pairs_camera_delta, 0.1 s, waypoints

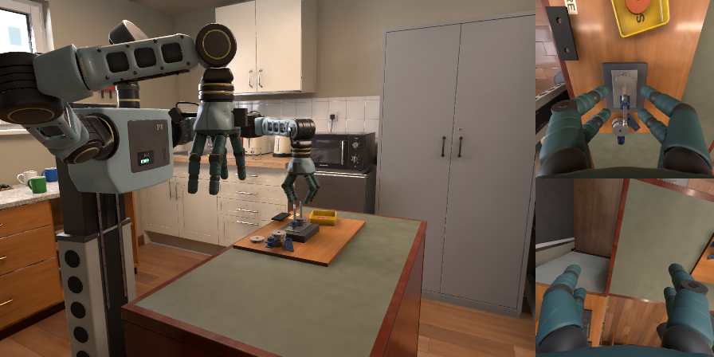R -85 1 622, 1 98 18, 27 -17 95, 112, tips 19 -66 131, 19 66 131, -19 66 131, -19 -66 131. L 108 63 1140, 1 98 17, 87 8 -49, 39, tips 19 28 131, 19 -28 131, -19 -28 131, -19 27 131. Base. Camera 1253, -1 -98 -18

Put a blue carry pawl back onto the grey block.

R: position x=+0 y=+0 z=+0 rotation rx=+0.0 ry=+0.0 rz=+0.0 | L: position x=-8 y=-46 z=-19 rotation rx=+0.1 ry=+0.0 rz=+0.2 grip=+1 thumb thumb_x=+0 thumb_y=+1 thumb_z=+0 index index_x=+0 index_y=-1 index_z=+0 middle middle_x=+0 middle_y=+0 middle_z=+0 ring ring_x=+0 ring_y=+1 ring_z=+0 | base forward=+0 left=+0 turn_left=+0.0
